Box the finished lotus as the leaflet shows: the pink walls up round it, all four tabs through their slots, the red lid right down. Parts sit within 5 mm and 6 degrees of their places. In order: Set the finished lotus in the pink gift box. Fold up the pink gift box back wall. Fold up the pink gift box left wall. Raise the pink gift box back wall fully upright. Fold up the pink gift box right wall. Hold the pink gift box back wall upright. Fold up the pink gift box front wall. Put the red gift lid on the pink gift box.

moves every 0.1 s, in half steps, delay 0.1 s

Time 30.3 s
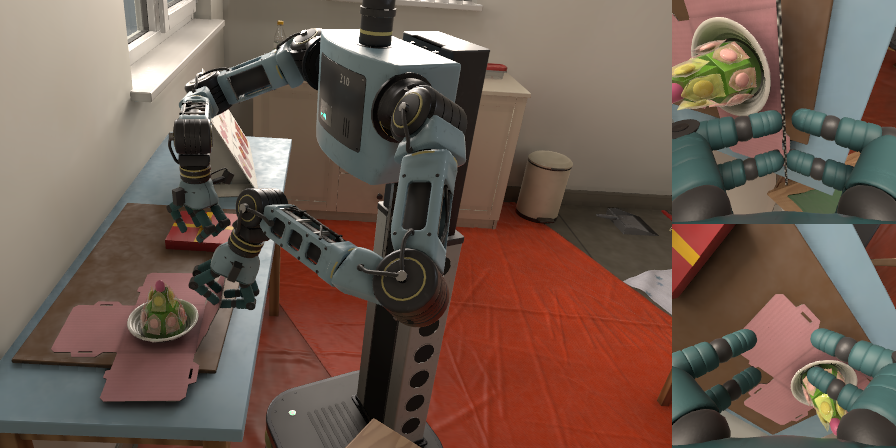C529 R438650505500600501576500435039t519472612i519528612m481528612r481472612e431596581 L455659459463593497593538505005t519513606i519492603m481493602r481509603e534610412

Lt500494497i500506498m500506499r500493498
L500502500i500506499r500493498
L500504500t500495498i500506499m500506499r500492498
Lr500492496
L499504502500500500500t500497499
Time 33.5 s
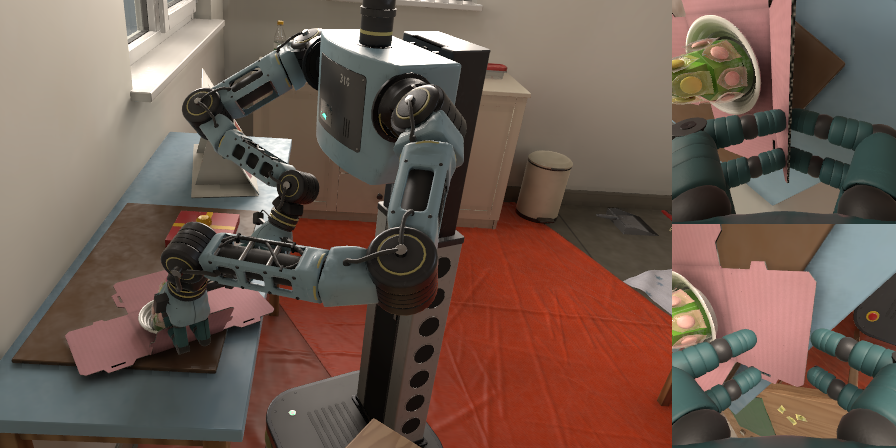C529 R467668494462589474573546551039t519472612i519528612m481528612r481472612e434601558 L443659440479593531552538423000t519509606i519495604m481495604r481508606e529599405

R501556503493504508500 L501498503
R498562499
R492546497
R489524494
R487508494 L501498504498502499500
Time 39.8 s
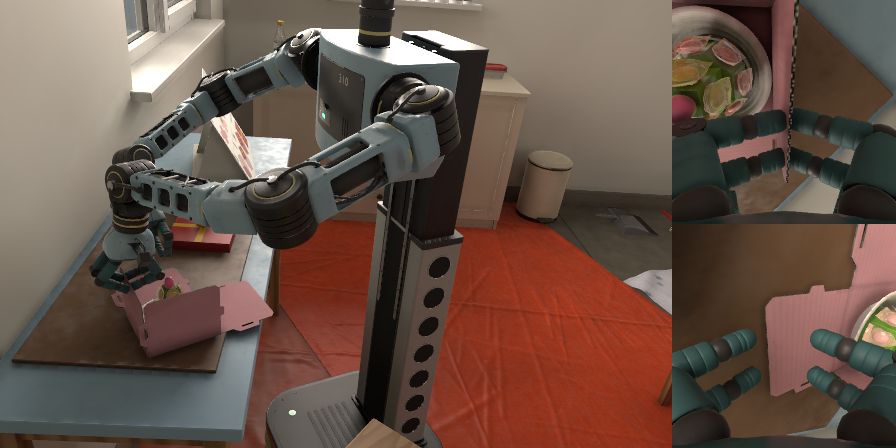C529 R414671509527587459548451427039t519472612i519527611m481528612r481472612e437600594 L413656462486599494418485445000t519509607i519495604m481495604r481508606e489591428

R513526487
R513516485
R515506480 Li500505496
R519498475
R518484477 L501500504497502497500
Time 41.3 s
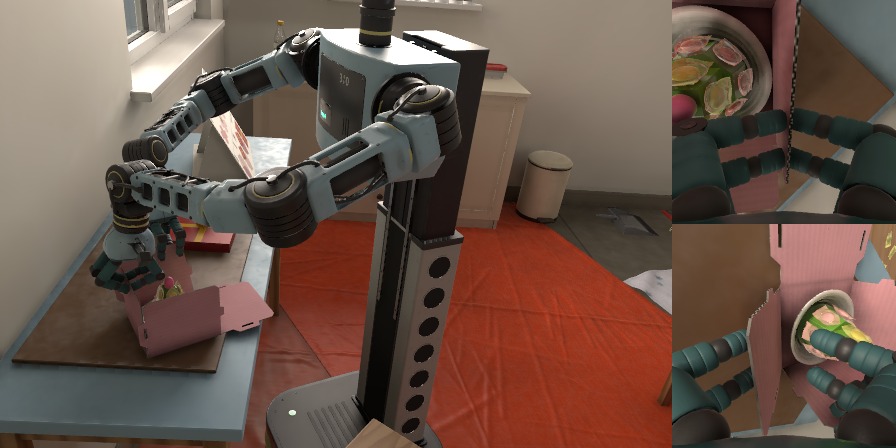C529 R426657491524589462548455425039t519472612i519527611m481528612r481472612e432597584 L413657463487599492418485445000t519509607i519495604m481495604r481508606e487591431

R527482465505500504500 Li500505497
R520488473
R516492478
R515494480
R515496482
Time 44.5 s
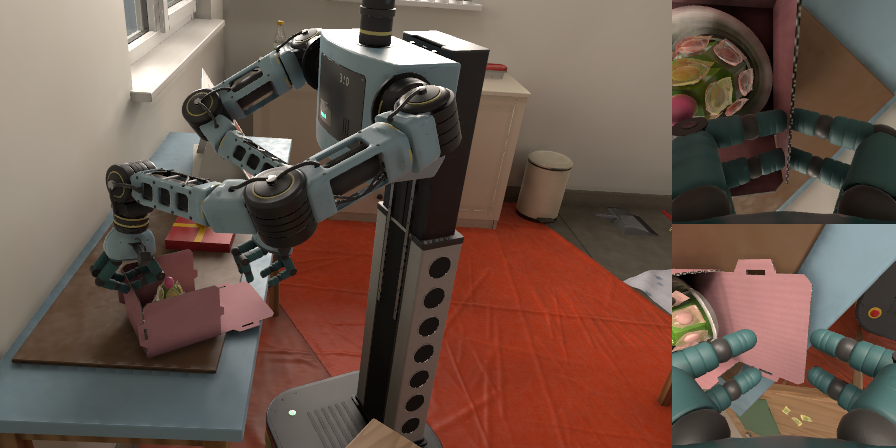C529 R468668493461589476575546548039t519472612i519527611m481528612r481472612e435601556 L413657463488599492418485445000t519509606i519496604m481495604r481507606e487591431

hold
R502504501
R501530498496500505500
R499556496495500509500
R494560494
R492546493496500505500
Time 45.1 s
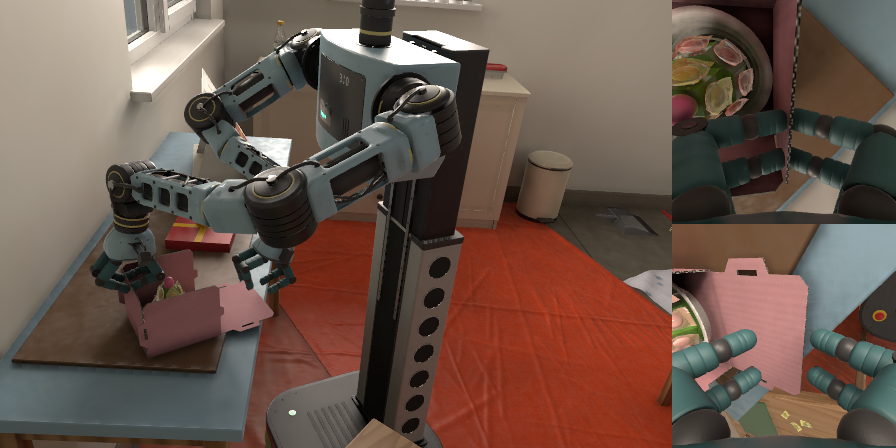C529 R468676492458587474573549547039t519472612i519527611m481528612r481472612e437604555 L413657463488599492418485445000t519509606i519496604m481495604r481507606e487591431

R488524492497500501500
R488508492
R490490492i500501501e491486497
R490478492i500502502 Le495494503
R488468492
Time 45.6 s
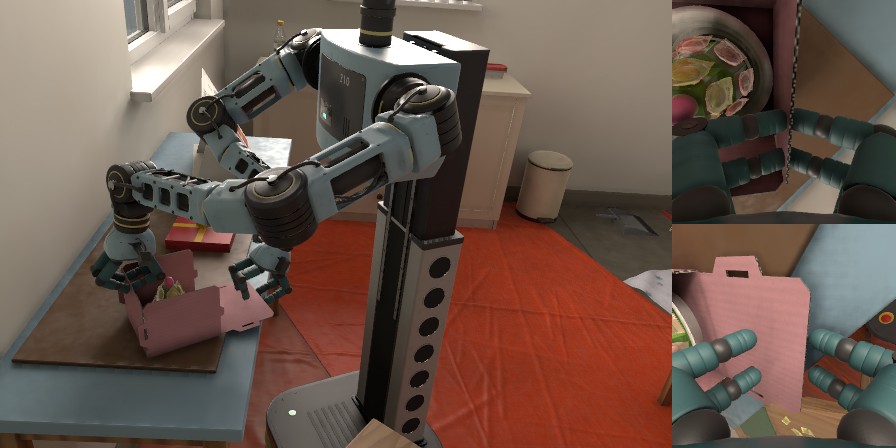C529 R466677491458587473573550547039t519472612i519527612m481530614r481472612e437603555 L414657463487599491418485445000t519509606i519496604m481495604r481507606e487591431

R485460493m500498498
R487450494 Li500505496
R486442491
R479436487i500499499m500499499
R472438482
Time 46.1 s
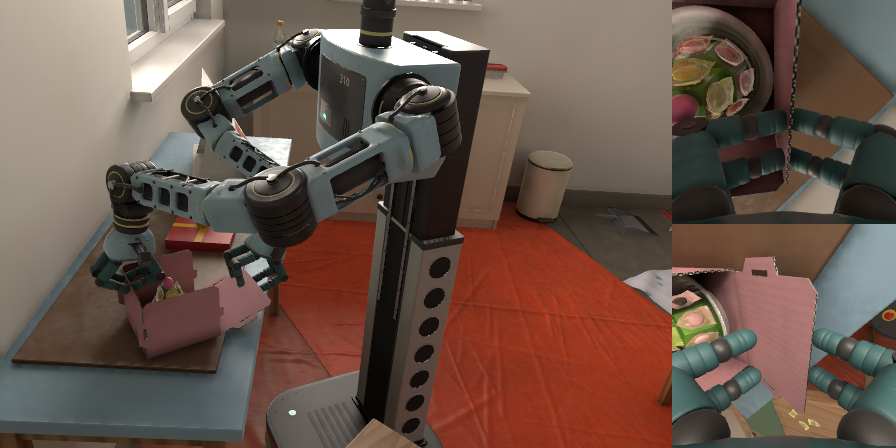C529 R463667489458587473573550547040t519472612i519528613m481528612r481472612e434598555 L413657463488599492418485445000t519509606i519496604m481495604r481507605e487591431

R465444478
R458454473
R453466470503500497500
R448474466507500492500
R450478467506500489500
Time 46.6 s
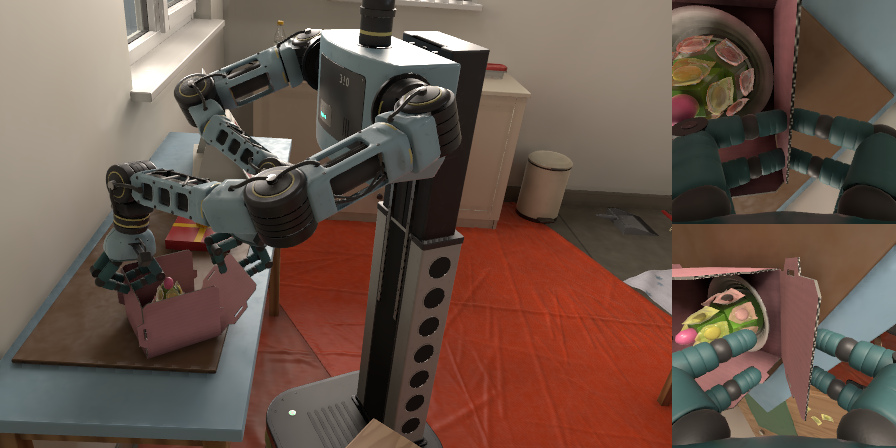C529 R454658483460588475574548548039t519472612i519528612m481527612r481472612e431591556 L413657463487599492418485445000t519509606i519496604m481495604r481507605e487591430

R451476469505500491500
R458480474502500494500 Lt500498499
R465484478501500496500 Lr500490490
R474490483m500500501
R479492487m500501501
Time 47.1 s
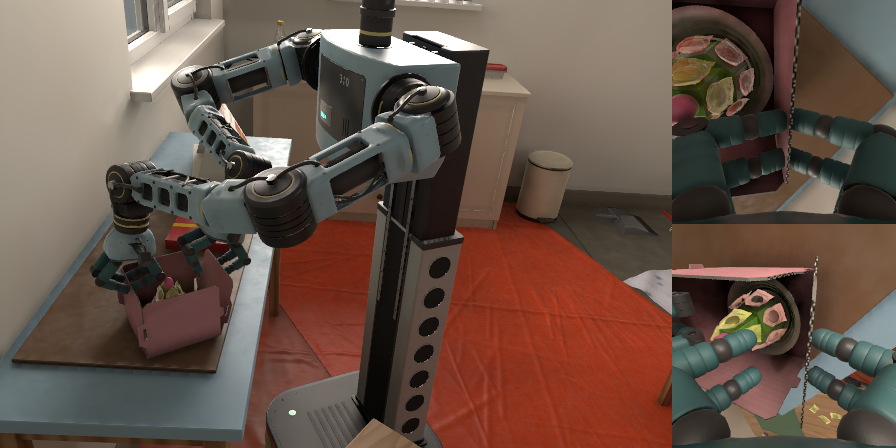C529 R445654478464591477576542549039t519472612i519528612m481527612r481472612e429588556 L413657463487599492418485445000t519509606i519496604m481495604r481507605e487591430

R483494488500500500500
R483494488 Lr500490491
R483496488
R484498491
R491498495
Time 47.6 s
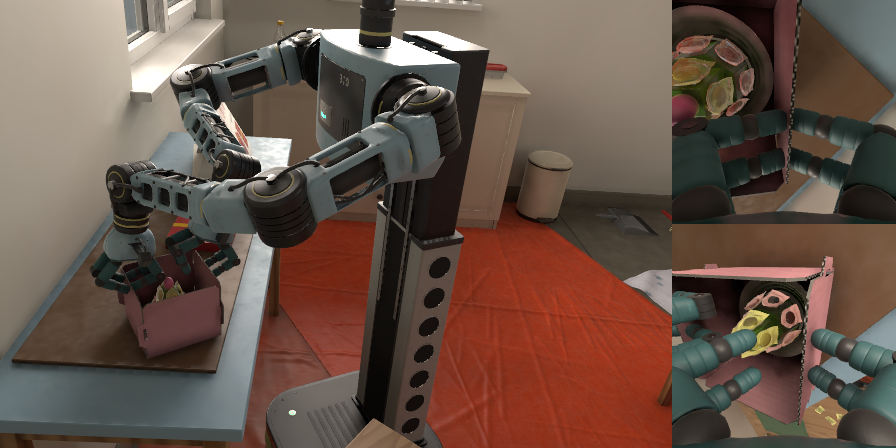C529 R441653475465591477576542549039t519472612i519528612m481528613r481472612e429587555 L413657463488599491418485445000t519509607i519496604m481495604r481507605e487591430

hold
Ri500500501m500499499
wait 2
R509486505500500500500i500499500 L503500503500500500500t500499499i500502498m500502498r500495495
R518468516503502497500 Lt500501500i500501500m500501500r500501500
R520444540506508487500i500499499 L503498503t500502500i500498500m500498500r500502500
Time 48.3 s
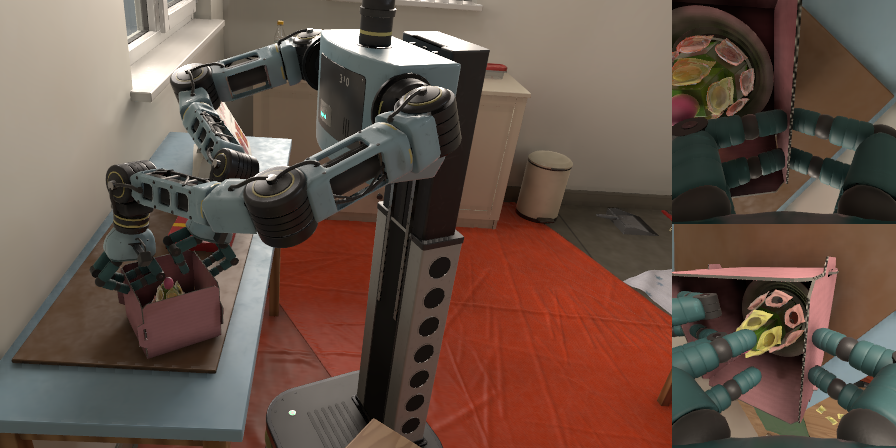C529 R441651476465591477577542549039t519472612i519528613m481528612r481472612e429586556 L413657463488599492418485445000t519510607i519496604m481495604r481508605e487591431

R515432568512516477500 L502494501t500504500i500496500m500496500r500504500
R505444601511528472500 L502478501t500511501i500486502m500487502r500510501
R495464625509536473500 L503456499500498500500t500518505i500478506m500479506r500520505
R489482640508542475500 L513424492504488499500t500514505i500482507m500482507r500516506
R488488645508542475500 L525404481509472499500t500507503i500488505r500510504
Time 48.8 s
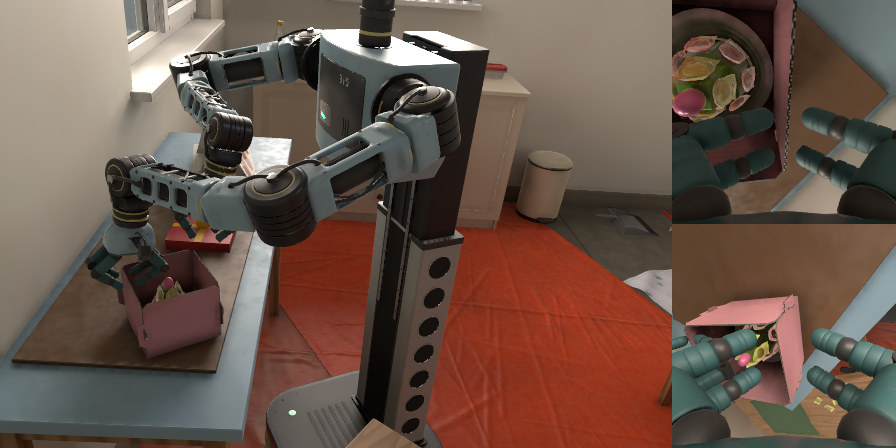C529 R442641496478597488591525534039t519472612i519528612m481527612r481472612e426582573 L414651462488599492419485443032t519526611i519478609m481478609r481524610e487589429

R488490645508544475500 L544414462518450497500r500503502e533474444
R488490645508544475500 L563442445525430494500r500501501e551488435
R490492644509544478500 L575464434530418493500i500499501m500499501
R488494644509542478500 L578474431532414492500
R480512637509536480500 L578476431532414494500
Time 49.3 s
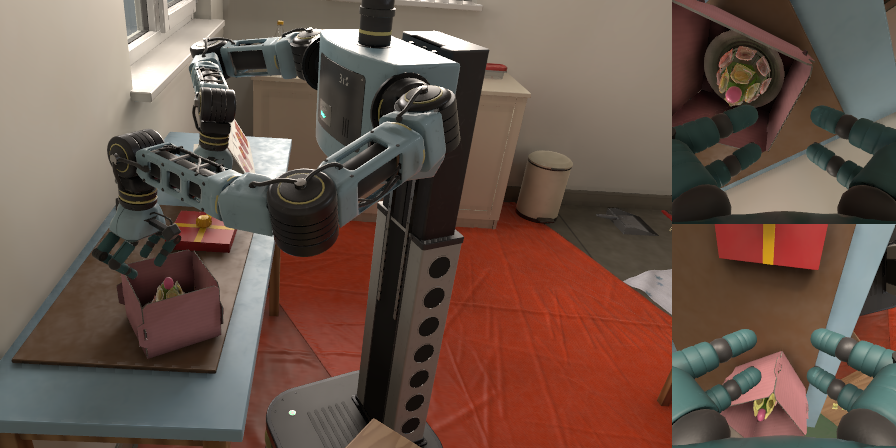C529 R439639527492600497600508504039t519472612i519528612m481527612r481472612e433579605 L426638452491600504455500411039t519527612i519473612m481473612r481528612e499586414

R470534627506530483500 L578476431532414492500
R460564613 L578476431532412492500
R453584596 L578476431532412492500
R456582574 L580476432532412492500
R467566554 L577478433532416494500
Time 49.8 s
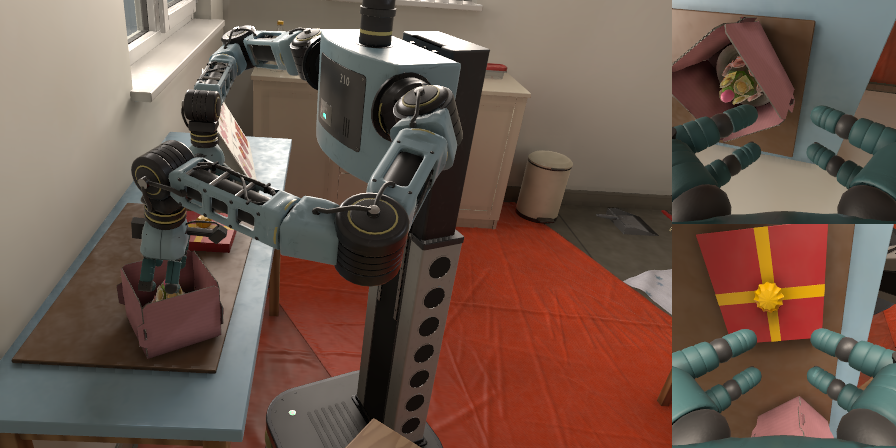C529 R431652551500600499600499491039t519472612i519528612m481527612r481472612e447576623 L442632437487597521518523404039t519527612i519473612m481472612r481528612e522587402

R481538532 L568480442527428494500
R493518515 L552484456521444494500
L532490475512466496500
hold
hold
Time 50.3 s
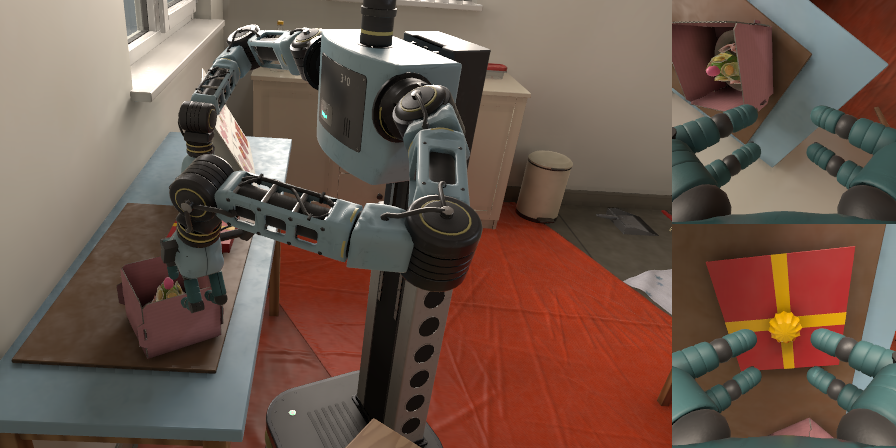C529 R429657555500600500600500491039t519472612i519528612m481527612r481472612e449577624 L452629429481594528553534422039t519527612i519473612m481472612r481528612e537583398

hold
L502498501500500500500
hold
hold
hold
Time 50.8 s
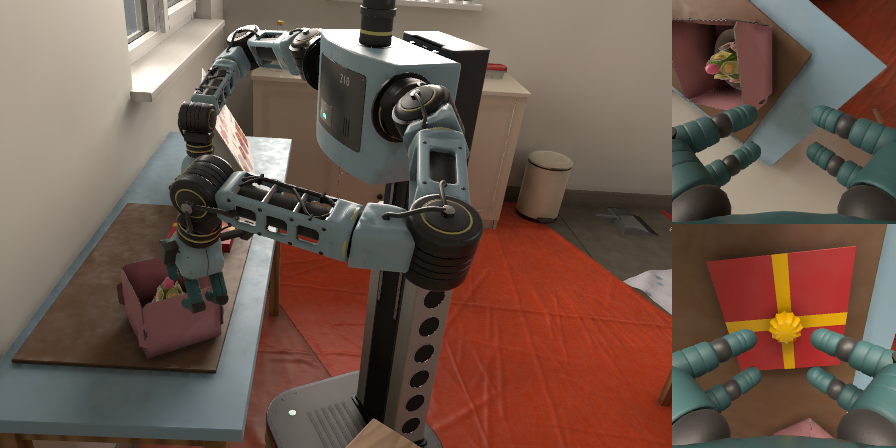C529 R429657555500600500600500491039t519472612i519528612m481527612r481472612e449577624 L452629429481594528553534422039t519527612i519473612m481472612r481528612e537583398

R503500499 L503500499
hold
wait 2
R502520501t500502498i500498498m500498498r500502498 L504498501
R504542501t500502499i500497499m500496499r500504499
R504566501t500502498i500498498m500498498r500502498
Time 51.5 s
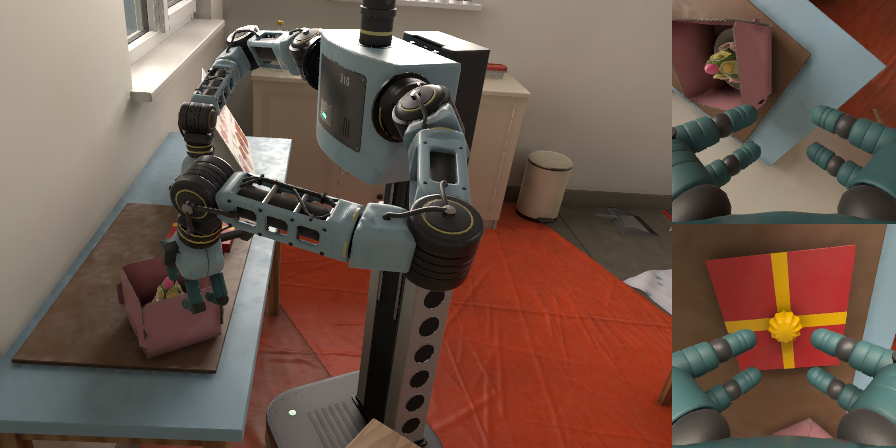C529 R429659554500600500600500491037t519473611i519527611m481527611r481473611e448578623 L452629428481594528553534422039t519527612i519473612m481472612r481528612e537583398

R504576501t500503499i500496498m500496498r500504498e482522477
R502566501500502500500t500500499i500501500m500501500r500499500
R502548501i500501500m500501500r500499500
R502524501t500499500i500501500
hold
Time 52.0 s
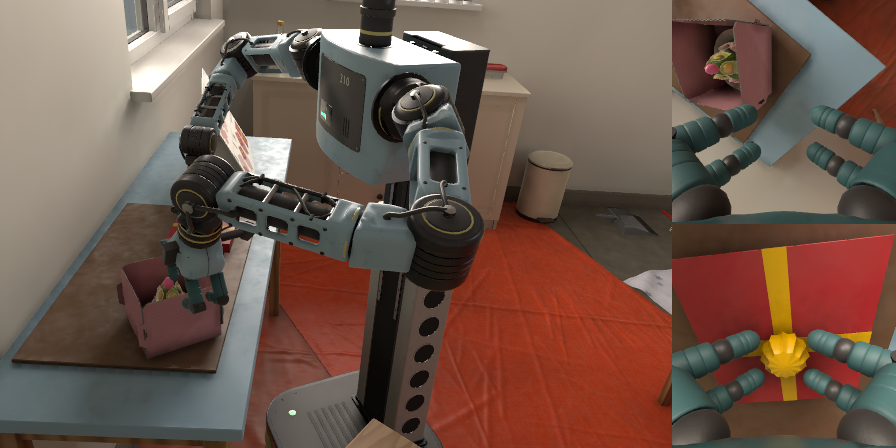C529 R429672554500600500600500490034t519475610i519525610m481525610r481475610e445582620 L452629428481594528553534422039t519527612i519473612m481472612r481528612e538583398

hold
Rt500504499i500496499m500496499r500504499
hold
Rt500504499i500496499m500496499
Rt500505500i500495500m500495500r500505500
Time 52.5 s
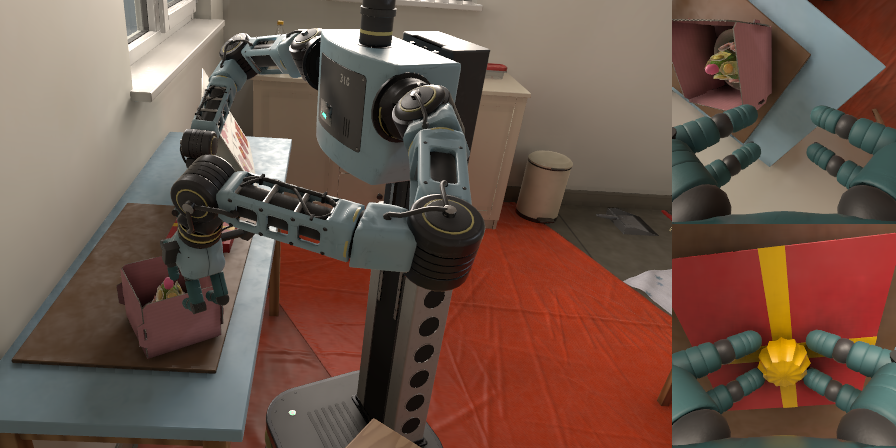C529 R429673554500600500600500490028t519478609i519522609m481522609r481477609e445582620 L452629428481594528553534422039t519527612i519473612m481472612r481528612e538583398

Rt500505500i500495500m500495500r500505500
Rt500505500i500495500m500495500r500505500
Rt500499500i500499500m500497500r500505500
Rt500501499i500498498m500498498r500502498
Rt500504497i500494496m500494496r500505496
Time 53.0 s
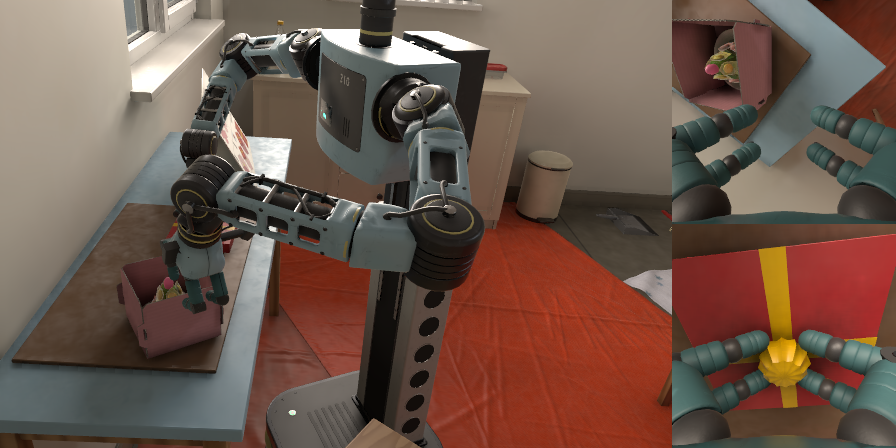C529 R429673554500600500600500490021t519481609i519519610m481518610r481482610e445582620 L452629428481594528553534422039t519527612i519473612m481472612r481528612e538583398

Rt500506497i500492495m500493495r500506495
Ri500493496
Rt500504498m500494497
Ri500495497
Rt500503498
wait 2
R502474501
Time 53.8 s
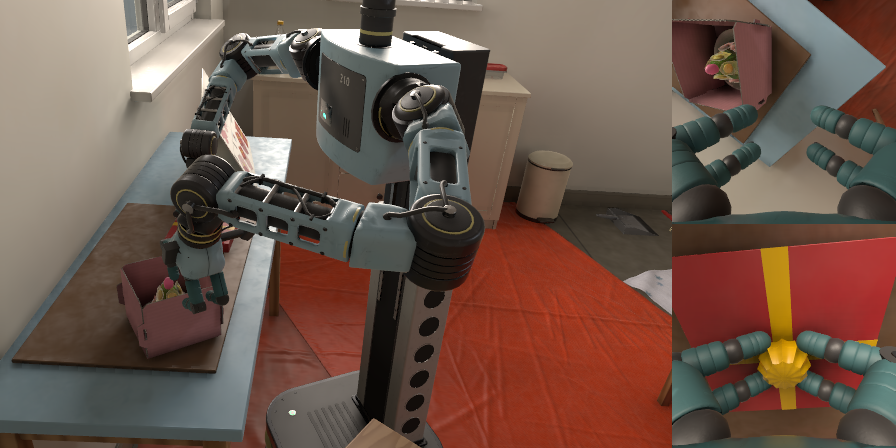C529 R429673554500600500600500490018t519483608i519517608m481517608r481483608e445582620 L452629428481594528553534422039t519527612i519473612m481472612r481528612e538583398

R502442501
R500400500
R502372501t500504498i500494497r500506497
R502354494500498500500t500505497i500493496m500493496r500507496
R502354480500494500500i500492495m500492495r500508495
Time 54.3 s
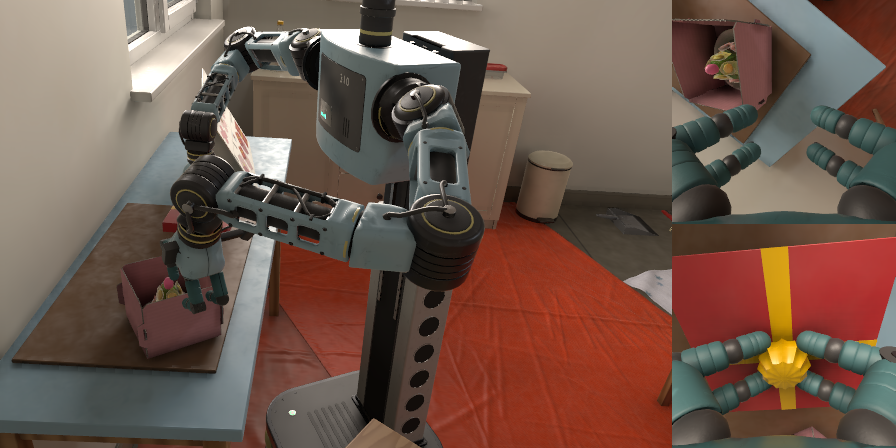C529 R429656554499600500600500490017t519483608i519517608m481517608r481483608e449575625 L452629429481594528553534422039t519527612i519473612m481472612r481528612e538583398

R504380442501486498500
R506416401503478499500
R506456367503472499500r500507496e402514388
R505482350501468498500e403516360
R509496345500466500500
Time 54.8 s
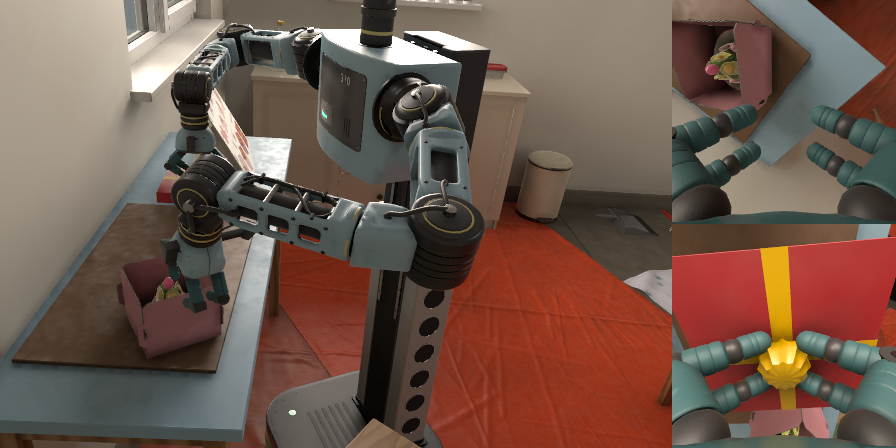C529 R429636537500600500600500503017t519483608i519517608m481516608r481484608e435575609 L452629429481594528553534422039t519527612i519473612m481472612r481528612e537583398

R512500344498466499500
R512502344497466501500
R510502343497466501500
R508502343497466501500
R507504344497468501500e501502344
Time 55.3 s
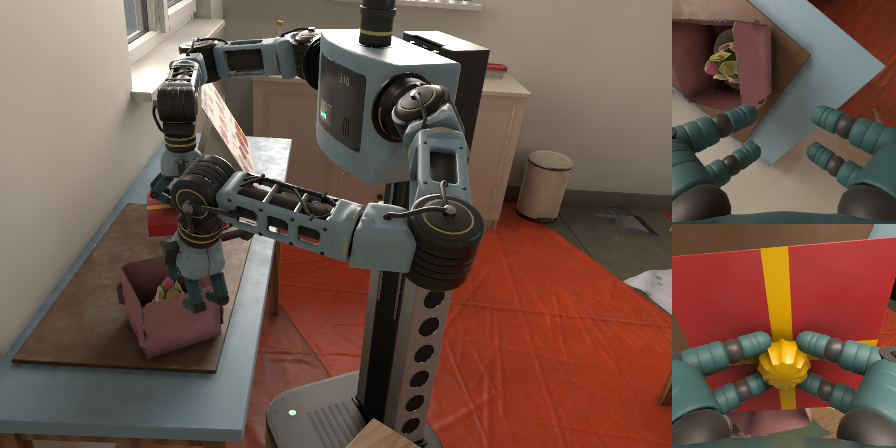C529 R431636503501600501596499528017t519483608i519517608m481516608r481484608e425579575 L452629428481594528553534422039t519527612i519473612m481472612r481528612e538583398

R509508345497470501500e516502349
R509512351495474503500e529500354 Le496494499
R508514374495482503500
R505516403
R504512444
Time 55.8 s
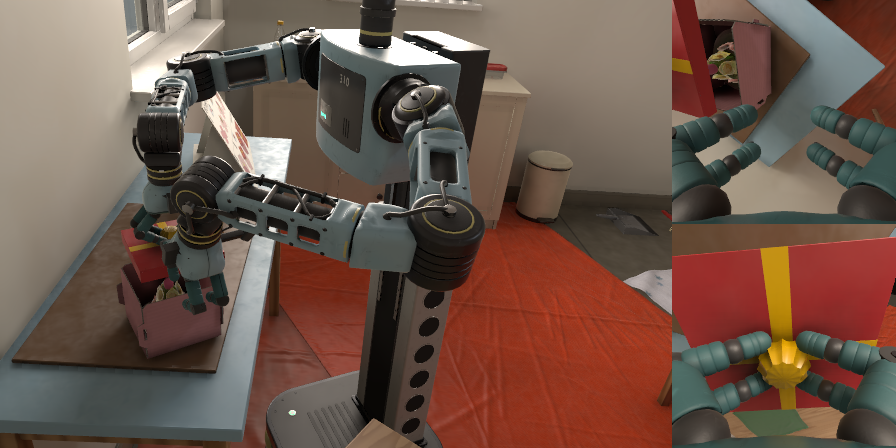C529 R432639470501600501589499546017t519483608i519517608m481516608r481484608e430579546 L452629428481594528553534422039t519527612i519473612m481472612r481528612e538582398

hold
hold
Rt500503499i500495497m500495497r500504498
hold
hold
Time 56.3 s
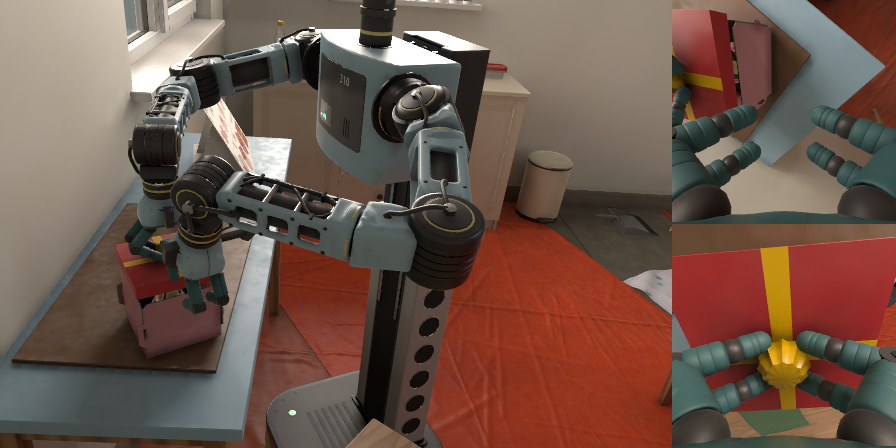C529 R432640467500600500589500547017t519483608i519517608m481517608r481483608e432579543 L452629428481594528553534422039t519527612i519473612m481472612r481528612e538582398

hold
R499500502
R499500504
hold
hold
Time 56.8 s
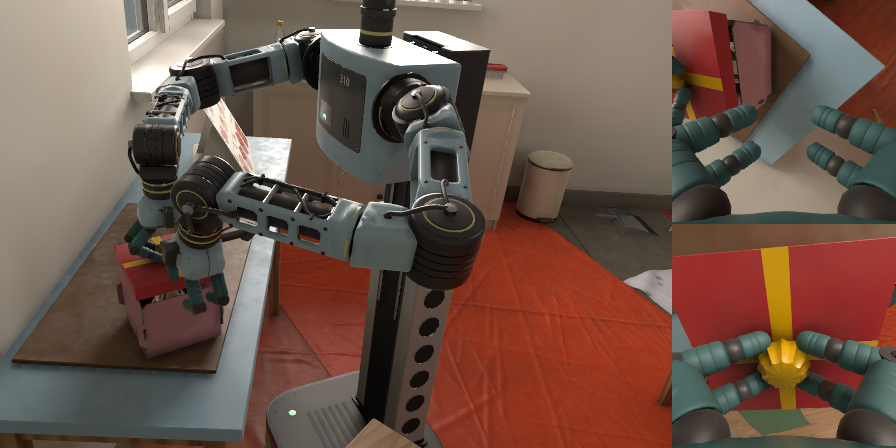C529 R432640467500600500589500547017t519483608i519517608m481516608r481483608e432580543 L452629428481594528553534422039t519527612i519473612m481472612r481528612e538582398

hold
R503506503501498503500
R504514501501496503500
R504518501
R501518503499498502500
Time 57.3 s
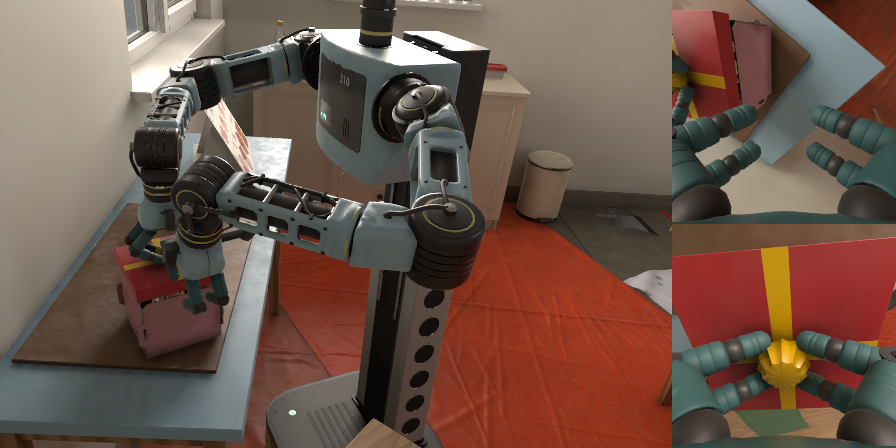C529 R432642466499600500588501548017t519483608i519517608m481516608r481483608e432580543 L452629428481594528553534422039t519527612i519473612m481472612r481528612e538582398

R501518503
R501518504
R501520504
R501522503
R501522503
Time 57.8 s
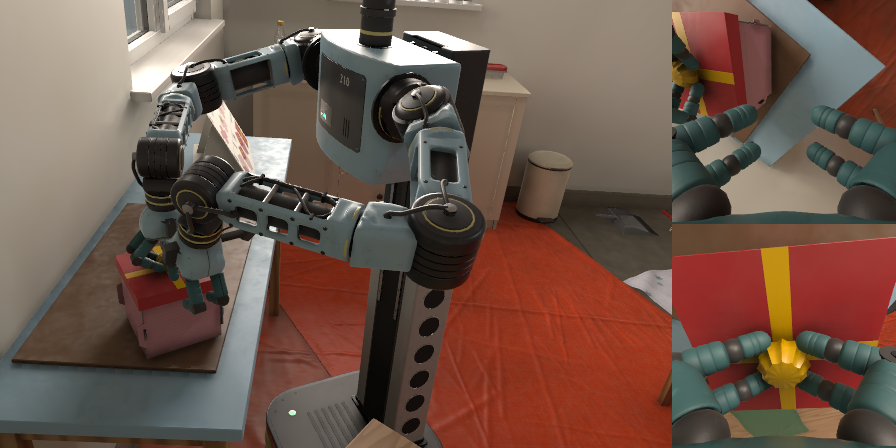C529 R432646467498600500588501548017t519483608i519517608m481516608r481483608e433582543 L452629428481594528553534422039t519527612i519473612m481472612r481528612e538582398

R501518503
R501512503
R501508503
hold
hold
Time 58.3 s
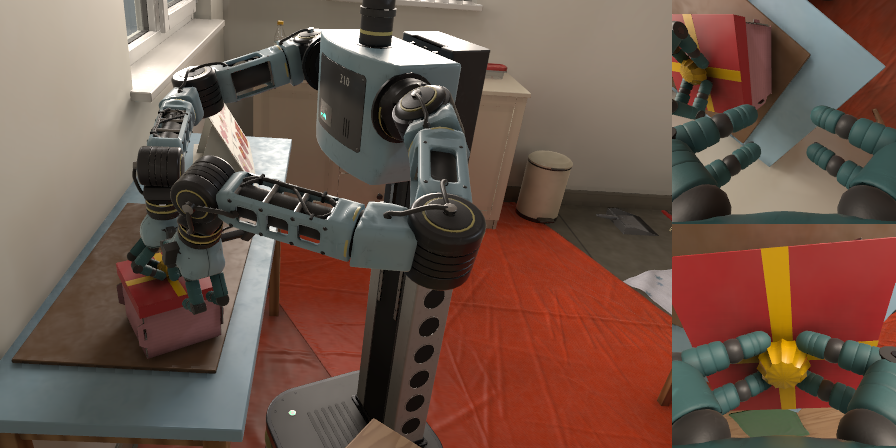C529 R432650466498600500588501548017t519483608i519517608m481516608r481483608e433584543 L452629428481594528553534422039t519527612i519473612m481472612r481528612e538582398

hold
Rt500503498i500497498m500496498r500504498
Rt500501499i500499499m500499499r500501499
Rt500499500i500501500m500501500r500499500
Rt500497500i500503500m500503500r500497500
Rt500495500i500505500m500505500r500495500
Rt500491502i500509502m500509502r500491502
Rr500491502
Rt500496502i500505502m500505502r500495502
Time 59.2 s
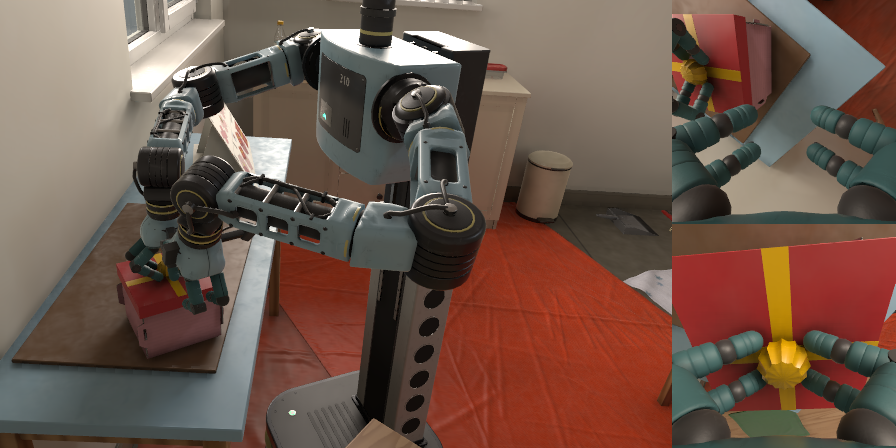C529 R432650466498600500588501548034t519474610i519525609m481524609r481475610e433584543 L452629428481594528553534422039t519527612i519473612m481472612r481528612e538582398

hold
Ri500501501
Rm500501501
Rm500502502
hold
Ri500501501
R501496503
R501482503
R501462504
R496428511
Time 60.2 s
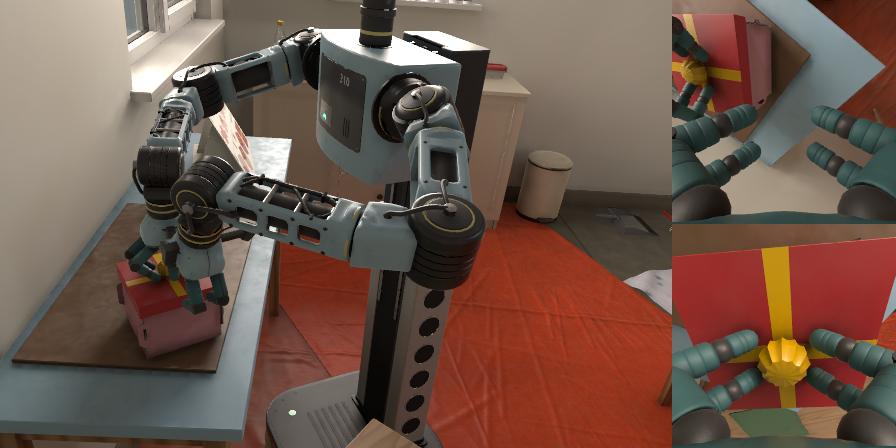C529 R432648466498600500588501548037t519474611i519527611m481527612r481474611e433583543 L452629428481594528553534422039t519527612i519473612m481472612r481528612e538582398

R489402522m500499499
R474394542e475450538
R460404558e472452552
R458424564
R463446555
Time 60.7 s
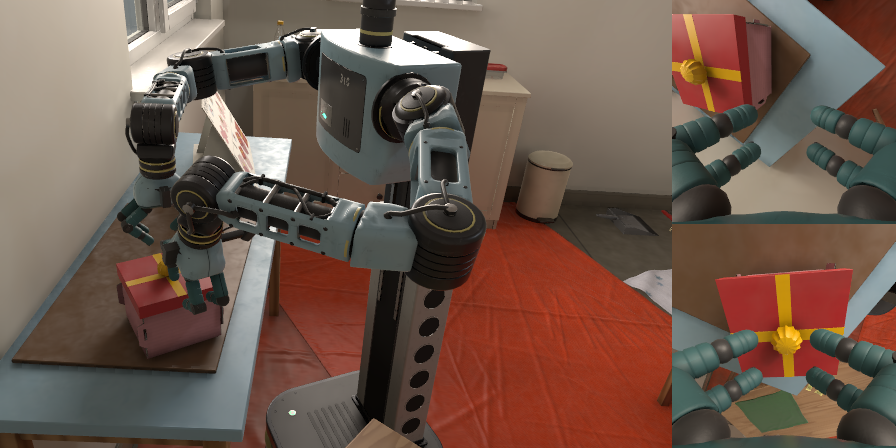C529 R427629473498600499588502548037t519473611i519527611m481526611r481474611e428574552 L452629428481594528553534422039t519527612i519473612m481472612r481528612e538582398

R477468537
R490484518
hold
hold
hold
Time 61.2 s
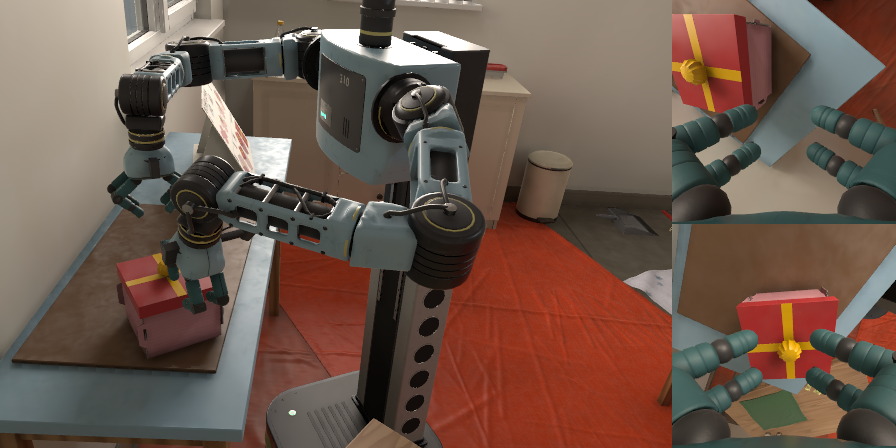C529 R423623479498600500588502548037t519473611i519527611m481526611r481474611e426572556 L452629428481594528553534422039t519527612i519473612m481472612r481528612e538582398

hold
hold
hold
hold
hold
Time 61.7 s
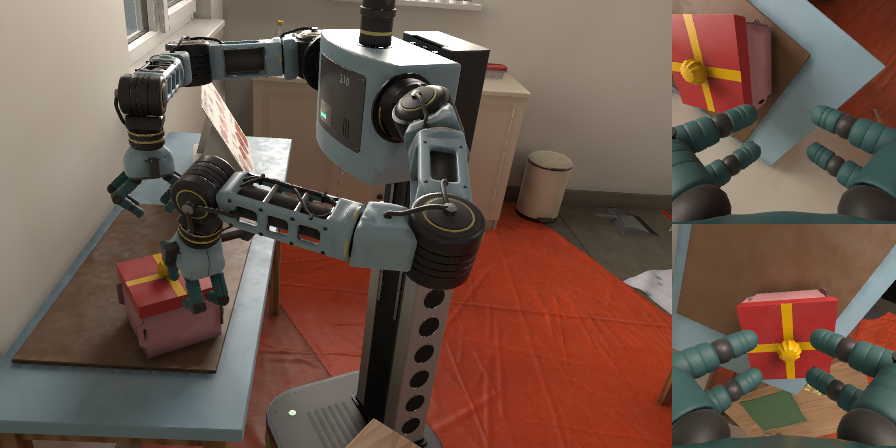C529 R423623479498600500588501548037t519473611i519527611m481526611r481474611e426572556 L452629428481594528553534422039t519527612i519473612m481472612r481528612e538582398

hold
hold
hold
hold
hold
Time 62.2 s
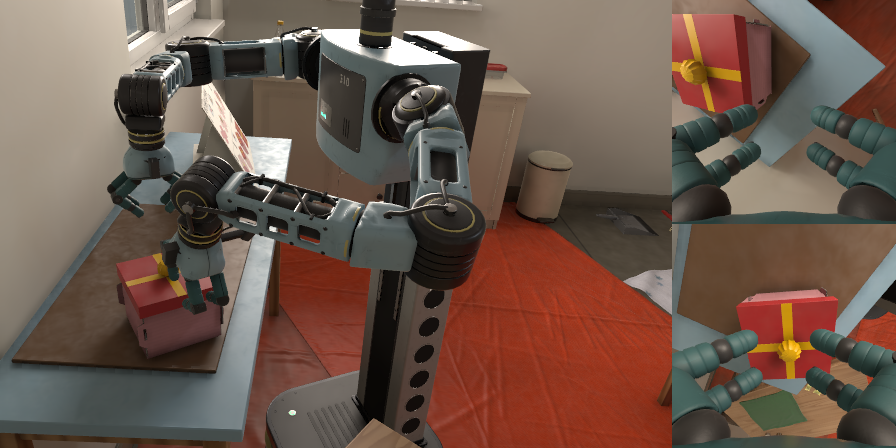C529 R423623479498600500588501548037t519473611i519527611m481526611r481474611e426572556 L452629428481594528553534422039t519527612i519473612m481472612r481528612e538582398

done
